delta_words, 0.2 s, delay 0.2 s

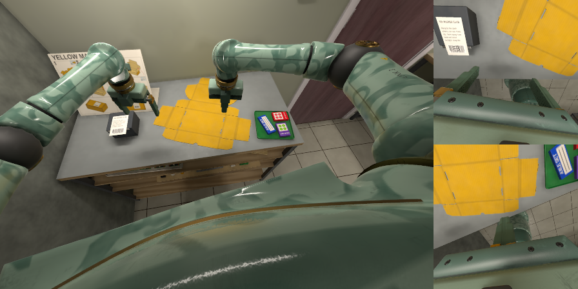R 30 460 404, 0 100 0, 100 0 -6, 0. L -293 463 392, 0 100 0, 100 0 -6, 110. Base. Camera 685, 0 88 47, 100 0 0

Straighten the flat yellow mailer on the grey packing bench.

R left 1 down 39 open 1 L down 39 tipnear 1 tipright 1
